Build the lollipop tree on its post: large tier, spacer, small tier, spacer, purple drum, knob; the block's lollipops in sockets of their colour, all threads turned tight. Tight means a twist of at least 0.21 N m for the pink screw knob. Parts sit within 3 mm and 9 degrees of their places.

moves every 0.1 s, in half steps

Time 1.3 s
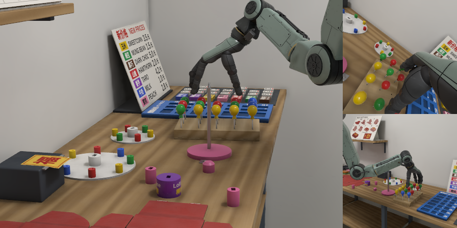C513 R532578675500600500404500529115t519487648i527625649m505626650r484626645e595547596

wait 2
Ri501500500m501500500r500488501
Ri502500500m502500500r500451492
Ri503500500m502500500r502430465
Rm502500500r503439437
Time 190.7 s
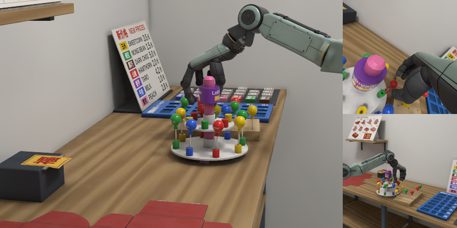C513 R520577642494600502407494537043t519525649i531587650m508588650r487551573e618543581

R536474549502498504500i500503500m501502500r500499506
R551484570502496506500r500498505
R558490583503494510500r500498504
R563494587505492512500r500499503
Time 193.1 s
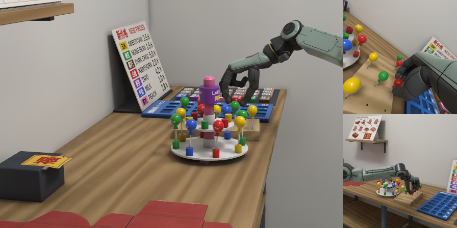C513 R547587679479597507407477528025t520533649i531577650m508578650r487548580e630541596

Rt501509498i500498499m500496498r500500498
Rt501519495i499493498m500490497r500500496
R500496500
R498488500t501514496i499493498r500500496
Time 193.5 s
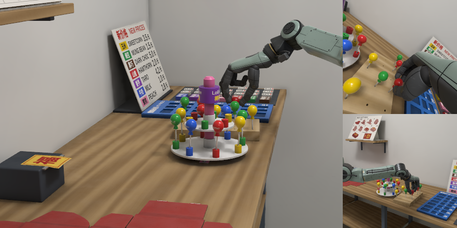C513 R547586679479597507407478528021t520536648i531576650m508576650r487549576e629541596

R498476500t501515496r500500497
R500468500t501513497r500500497
R500466500t501512497i499495499m499494498r500501497
R500468500t501511497r500501497
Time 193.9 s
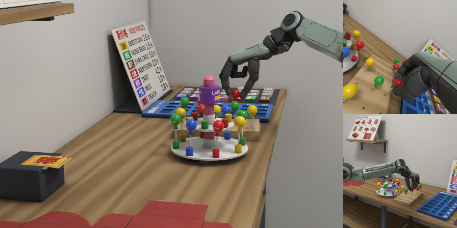C513 R547580679479597507407477528021t520536648i531575650m508576650r487549572e629540596

R500480500t501510497i499496499m500495498r500501497
Rm500496498r500501497
Rt500508498i500497499r500501497
hold
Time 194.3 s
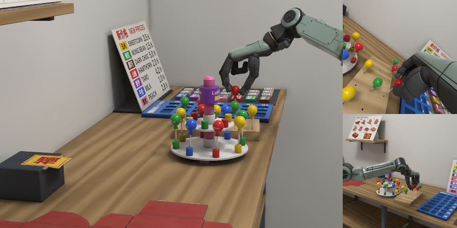C513 R547578679479597507407478528021t520536648i531575650m508576649r486550569e629540596

R500498500t500509498r500501498
R500482498t501511498i499495499m500495499
R498460494500496500500
R496438480500488500500
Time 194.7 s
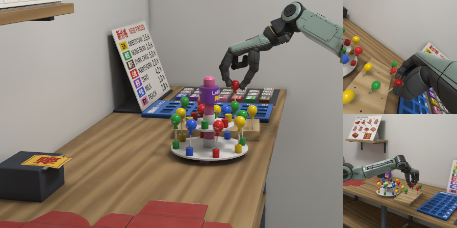C513 R547572678478597506406477526021t520536649i531575650m508576650r486551567e629540597

R493422461500480500500t501509497i499496498
R489424441498472500500
R486434427498468500500t500508498i500497499
R484448419498464500500t500511497i500496499
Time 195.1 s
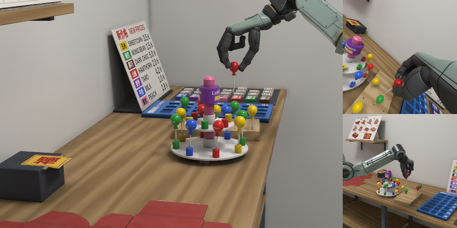C513 R544556664477597502403477506021t520535648i531575649m508576650r486551567e627539597

R485462415498462500500t501515496i499494498m500493497
R485470415498462500500
R485476415498462500500
R483482412498462500500t501515496i499494499
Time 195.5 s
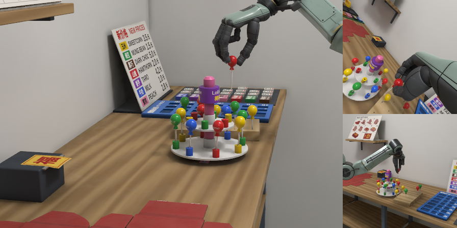C513 R541550645478597496405477478020t520536648i530575649m508576649r486551567e624539596

R483486412498462500500
R481490408498462500500
R479496402498462500500
R482508400498464500500
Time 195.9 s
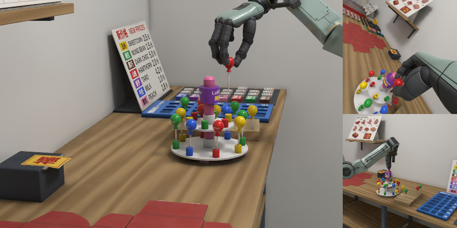C513 R536548624480597490415478452020t520536648i530575649m508576649r486551567e620540592

R483522406498470500500
R485540429498478500500t501513496i499495498m500494498
R490550453498486500500t501513497
R496546478
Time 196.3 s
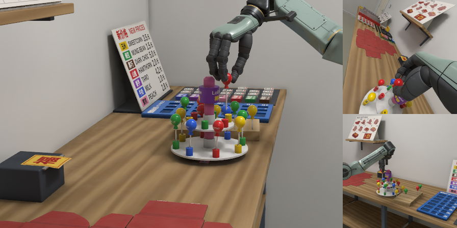C513 R534556610482597487423478440020t520536648i530575649m508576649r486551567e620542585

R500534494500498500500t500509498i500497499m500496499
R500516500
hold
R500500498
